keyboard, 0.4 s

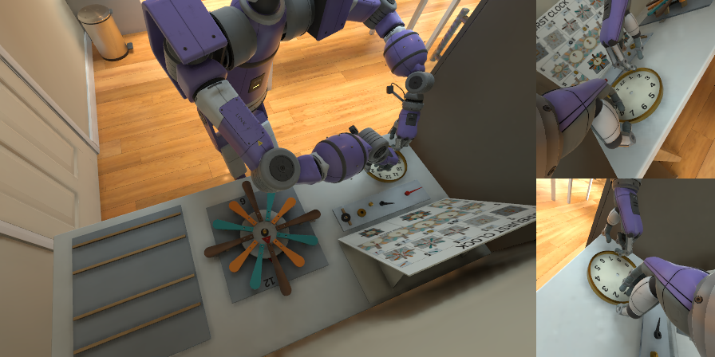R 385 745 452, 0 100 0, 96 1 30, 25, tips 15 27 124, 24 67 126, 6 67 126, -10 41 66. L 485 762 569, 0 100 0, 11 0 99, 13, tips 17 -27 106, 17 -67 108, 6 -43 75, -10 -40 66. Base. Camera 785, 3 88 48, 100 -3 0

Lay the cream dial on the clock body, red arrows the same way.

R> f22 w1 L> a1 f21 s2 q1
